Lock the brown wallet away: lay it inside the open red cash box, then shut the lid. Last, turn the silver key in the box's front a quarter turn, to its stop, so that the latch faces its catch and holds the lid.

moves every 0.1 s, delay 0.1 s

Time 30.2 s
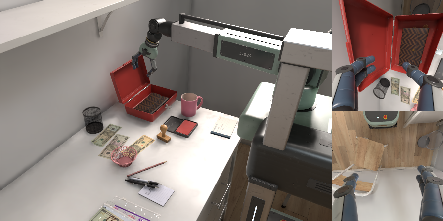C534 R699624565500600500414500550126t500425646i512574647m488574647e695567540 L467651565466592519579539453059t500541646i512465647m488465647e507595537

L457485517507500510500t500486497i500513497m500514497
L462491515505500508500t500497499i500503499m500503499
L472494512503500506500t500488498i500508499m500508499
L485496506502500503500t500502501i500494501m500494501
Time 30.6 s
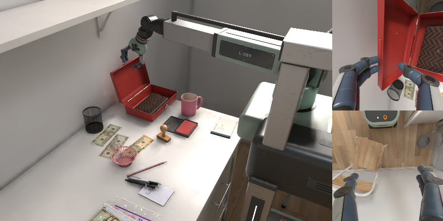C534 R699624565500600500413500550126t500425646i512574647m488574647e695567540 L452646571456586526574551456041t500531644i512473645m488473645e499593539

Li500495501
hold
Li500497501
hold
hold
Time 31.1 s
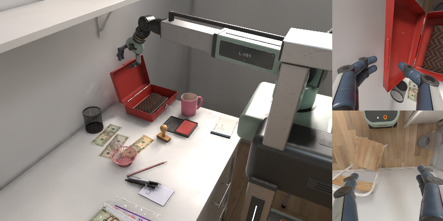C534 R699624565500600500413500550126t500425646i512574647m488574647e695567540 L450645572455585527573553457047t500533645i512468647m488468646e497593540

hold
hold
L501498501
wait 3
L497506502499500499500
L492514504498499498500i500501500
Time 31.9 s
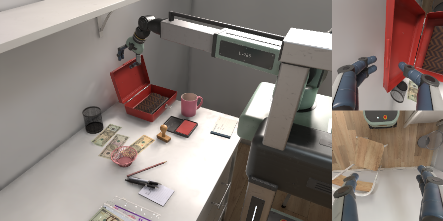C534 R699624565500600500414500550126t500425646i512574647m488574647e695567540 L450645573455585527573553457047t500533645i512468647m488468646e497593540

L491523505498499497500t500497500i500503500m500503500
L494527503
L499526501499500498500t500493499i500505499m500505499
L503521498t500500501i500501500m500500501
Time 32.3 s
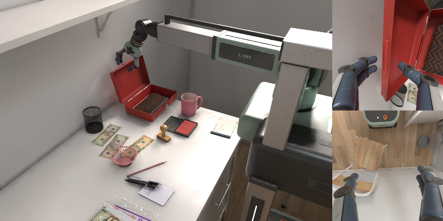C534 R698624565500600500413500550126t500425646i512574647m488574647e695567540 L447652574457587525575550456044t500531645i512470647m488470646e493598543

L510509495t500500501m500500501
L519498490i500500501
L529491484t500499500i500501500m500501500
L539488478501500501500i500501500
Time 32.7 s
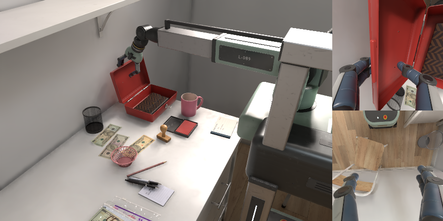C534 R698624565500600500414500550126t500425646i512574647m488574647e695567540 L448658573458587524575549456042t500530646i512471647m488470647e495602542

L548491473501500502500t500495499i500504499m500505499
L554496470502500504500t500494499i500505499m500506499
L555504469503500506500t500496499i500504499m500504499
L553512471504500507500t500504500i500497500m500497500
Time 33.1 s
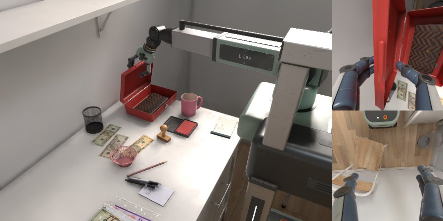C534 R699624565500600500414500550126t500425646i512574647m488574647e695567540 L462655565457586525575550456038t500527645i512472647m488472647e510601532

L546520474504500507500t500509500i500493500m500493500
L538527478504500506500t500508501i500494501m500494501
L531535482503500506500t500511500i500492500m500491500
L527542485503500505500t500508500m500494500
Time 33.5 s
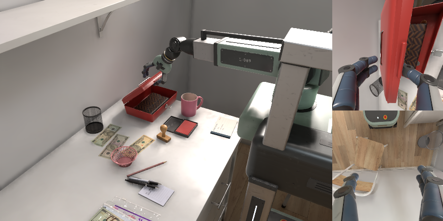C534 R699624565500600500413500550126t500425646i512574647m488574647e695567540 L481661554449581530570559459046t500533645i512469646m488469647e530608519

L522541488502500504500t500510500i500493500m500493500
L517537491
L513528493
L511522495
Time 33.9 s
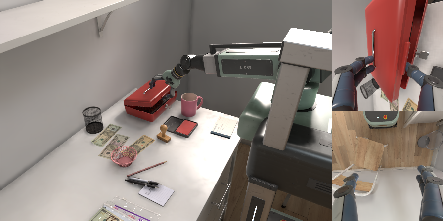C534 R699624565500600500414500550126t500425646i512574647m488574647e695567540 L488674550445577532566564461063t500543646i512463647m488463647e540621513

L508516496t500497500
L505512498t500496500
L502507498t500494500
hold
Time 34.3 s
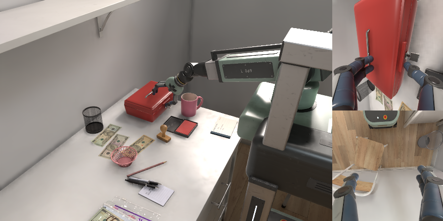C534 R699624565500600500414500550126t500425646i512574647m488574647e695567540 L491682548444577532566564461067t500545646i512461647m488461647e542627512

hold
hold
hold
L505491498498499497500t500488500i500512500m500512500
L510485497497498494500
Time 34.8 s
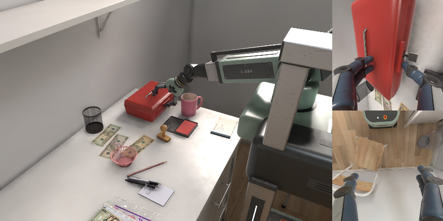C534 R699624565500600500414500550126t500425646i512574647m488574647e695567540 L491684548445577532566564461062t500541646i512461647m488461647e542628512

L511483497497492493500t500496500i500512500m500512500
L509485498498485494500t500499500i500504500m500504500
L506488499499473496500t500493499i500506499m500506499
L505490500500463497500t500490498
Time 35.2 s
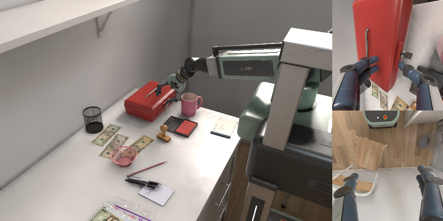C534 R699624565500600500414500550126t500425646i512574647m488574647e695567540 L494680547448581527572559463043t500533646i512472647m488472647e543622514

L504491501501455499500t500494500i500505500m500506500
L505494502502451500500t500496500i500504500
L508498503503450501500t500497501
L511504504504450502500t500491498i500506498m500506498
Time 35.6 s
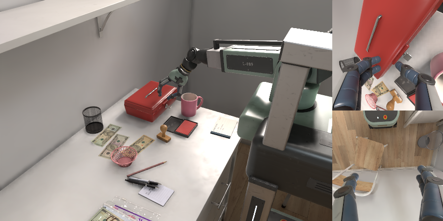C534 R699624565500600500413500550126t500425646i512574647m488574647e695567540 L496677546444583499583555505031t500526645i512478646m488478647e545619528

L515511505506450504500t500498500i500501500m500501500
L518516506508450506500m500499500
L519519506508453508500t500502501i500498501
L518520506508457508500
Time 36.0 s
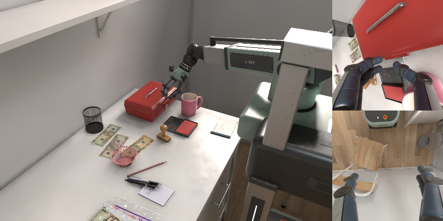C534 R699624565500600500413500550126t500425646i512574647m488574647e695567540 L501680547450582472562556555023t500521645i512480646m488481646e544623544

L514519504506466506500
L508518502505475504500
L502516499503485503500
L497515497501492501500
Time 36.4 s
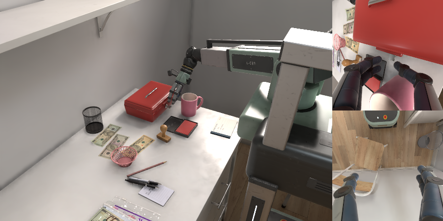C534 R699624565500600500414500550126t500425646i512574647m488574647e695567540 L506686549459581459530554579025t500522645i512480646m488479646e543630553

L495514496
L494513495500499500500
L496508497
hold
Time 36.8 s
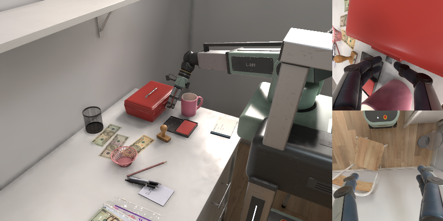C534 R699624565500600500414500550126t500425646i512574647m488574647e695567540 L505693548462581456520554582025t500522645i512479646m488479646e540635554

hold
hold
Lt500495500i500504500m500505500
L501499500
Lt500495500i500504500
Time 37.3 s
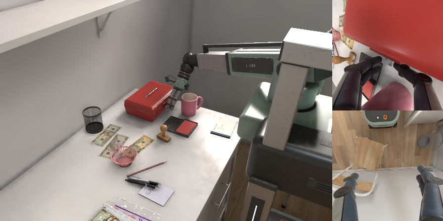C534 R699624565500600500414500550126t500425646i512574647m488574647e695567540 L504694547462581456520554582024t500521645i512480646m488479647e540636554

Lt500495500i500504500m500505500
Lt500495500i500504500m500505500
Lt500499500i500504500m500505500
Lt500501500i500505500m500505500
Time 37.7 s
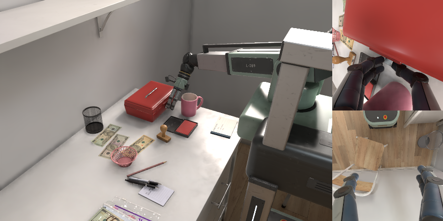C534 R699624565500600500413500550126t500425646i512574647m488574647e695567540 L504694547462581456520554582012t500515646i512485646m488486647e540636554

Li500504500m500505500
Li500505500m500505500
Li500505500m500505500
Li500499500m500505500
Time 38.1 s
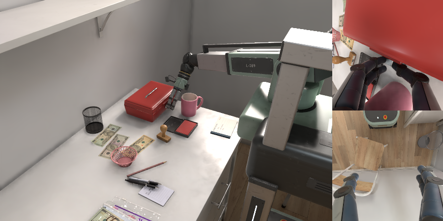C534 R699624565500600500413500550126t500425646i512574647m488574647e695567540 L504694547462581456520554582009t500517646i512489647m488492647e540636554

Lt500493497i500504498m500503498
hold
Lt500492497i500506498m500502498
Lm500502499
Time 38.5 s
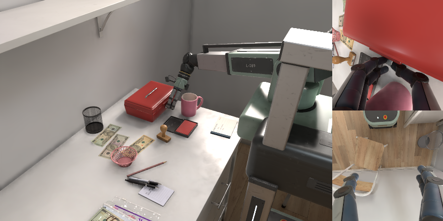C534 R699624565500600500413500550126t500425646i512574647m488574647e695568540 L504694547462581456520554582003t500514644i512492646m488496645e540636554

Lt500494498
Lt500494498i500505498m500503499
Lt500494498i500505498
Lt500494498i500506497m500503499
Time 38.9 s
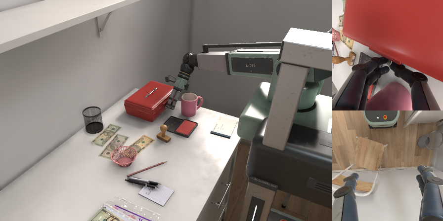C534 R699624565500600500413500550126t500425646i512574647m488574647e695567540 L504694547462581456520554582000t500511644i512493646m488498644e540636554

Lt500494498i500507497
Lt500494498m500502499
hold
Li500507497m500502499
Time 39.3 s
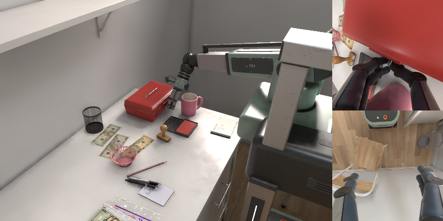C534 R699624565500600500413500550126t500425646i512574647m488574647e695567540 L504694547462581456520554582000t500510644i512494646m488499644e540636554

Lt500494498
hold
Li500507497
hold
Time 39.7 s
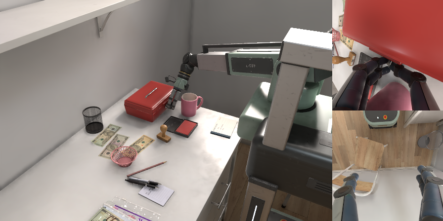C534 R699624565500600500413500550126t500425646i512574647m488574647e695567540 L504694547462581456520554582000t500510644i512494646m488499644e540636554

Li500508497m500502500
hold
hold
hold
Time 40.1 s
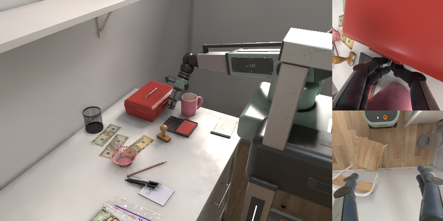C534 R699624565500600500413500550126t500425646i512574647m488574647e695567540 L504694547462581456520554582000t500510644i512494646m488500644e540636554

Lt500493498m500503499
hold
hold
L500497500t500493497i500509496m500503499
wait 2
Lt500492496i500510495m500504498
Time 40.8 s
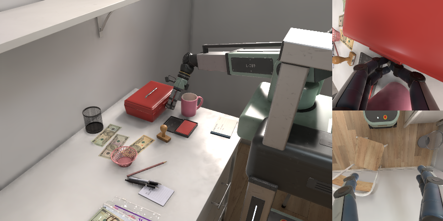C534 R699624565500600500414500550126t500425646i512574647m488574647e695567540 L504694547462581456520554582000t500509645i512496646m488500644e540636554

Lt500492497i500507497
L501498500502500499500
L501498499508499498500
L500497498515499495500
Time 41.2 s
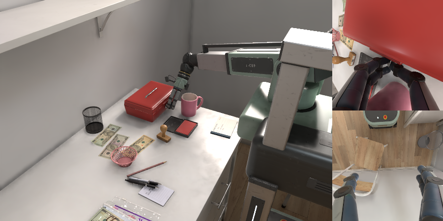C534 R699624565500600500414500550126t500425646i512574647m488574647e695567540 L504694547462582457520552583000t500509645i512496646m488501644e540636554

L499497497522500492500i500508497
L499497496527502489500
L499497495531503487500
L499498494534503485500t500491496m500504498
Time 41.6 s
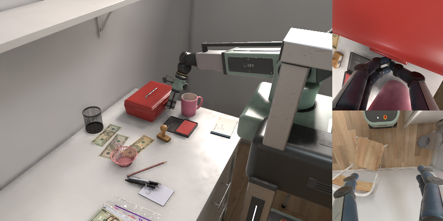C534 R699624565500600500413500550126t500425646i512574647m488574647e695567540 L504694547472594481525527593000t500509645i512496646m488501644e536630542

L499498494536503485500i500509496m500505498
L499499495537503485500t500488494i500511495m500507497
L499499495535503486500t500486493i500513494m500509496
L499499496532502488500t500484492i500515493m500510495
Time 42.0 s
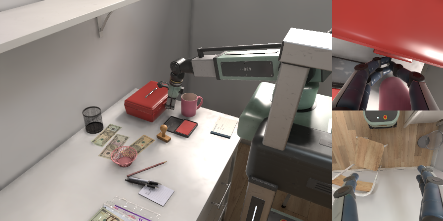C534 R699624565500600500414500550126t500425646i512574647m488574647e695568540 L503694546490597523529480594000t500508645i512496646m488501644e529626519

L499499497526501491500t500482490i500517491m500511494
L500499497520501493500t500481489i500518490m500512493
L500499499512501496500
Lt500480489i500520490
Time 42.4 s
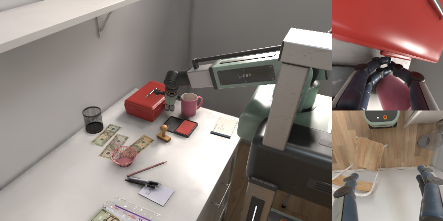C534 R699624565500600500414500550126t500425646i512574647m488574647e695567540 L503694546501586551526451583000t500508645i512495646m488503644e523631503

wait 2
L501497499t500481490i500518491m500510495
L501496499t500491496i500508496m500504498
L501495498t500501500i500499500m500499500
L501494497
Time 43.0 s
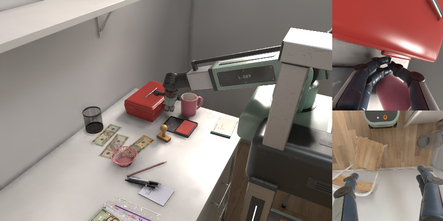C534 R698624565500600500413500550126t500425646i512574647m488574647e695567540 L503694546502585553526449582000t500509645i512494647m488503644e522632501

L501494496t500503500i500497500m500498500
L501494496t500504500i500495500m500496500
L501491494t500515499i500485500m500480501
L502486491t500508499i500494500m500488501
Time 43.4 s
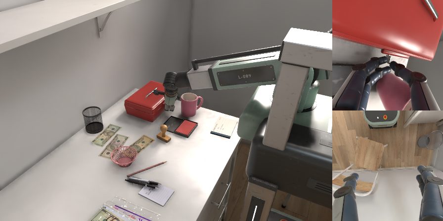C534 R699624565500600500414500550126t500425646i512574647m488574647e695567540 L503692545502585553526448581000t500513646i512492646m488501644e522631500

L505479488498500502500t500515500i500485500m500479502
L508473487495500504500t500520500i500478500m500473502
L511469491490500507500i500477500m500475501
L513467495485500510500m500481500
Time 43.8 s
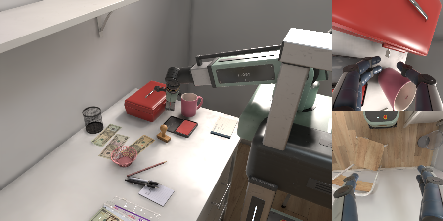C534 R699624565500600500414500550126t500425646i512574647m488574647e695568540 L504686541500586551527450582033t500528646i512477647m488479646e525625498

L514466499482499512500
L514465500481499513500
L512470500484499512500m500498500
L509477500488500509500
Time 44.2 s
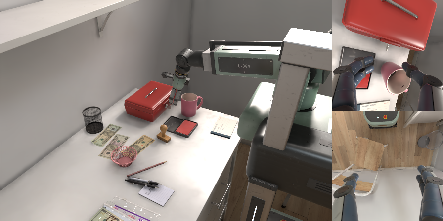C534 R699624565500600500413500550126t500425646i512574647m488574647e695568540 L509673539486594531532474591063t500541645i512461647m488461646e535612504

L506487500493500505500
hold
hold
hold
